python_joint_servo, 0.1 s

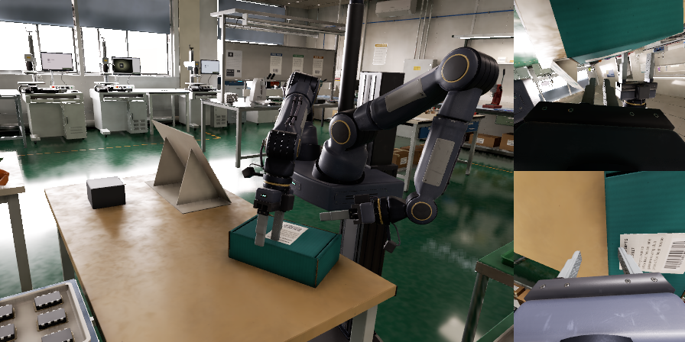R joints -69 91 -21 40 9 56 109, 374 378 897, 17 15 -97, -73 -64 -22, 69. L joints 112 42 21 122 42 65 -12, 211 357 928, 78 -57 -27, 63 71 31, 14. Torso joints 578. Base. Camera 655 1120 1290, -30 -91 -28, -95 30 4
right.servo_j([-1.196, 1.594, -0.369, 0.694, 0.164, 0.982, 1.905])
right.gripper.move(0.069)
left.servo_j([1.948, 0.725, 0.364, 2.137, 0.728, 1.138, -0.211])
left.gripper.move(0.014)
torso.move(0.578)
base.move(0.000, 0.000, 0.000)

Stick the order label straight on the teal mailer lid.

right.servo_j([-1.198, 1.595, -0.369, 0.704, 0.165, 0.970, 1.906])
right.gripper.move(0.070)
left.servo_j([1.871, 0.722, 0.337, 2.056, 0.652, 1.115, -0.152])
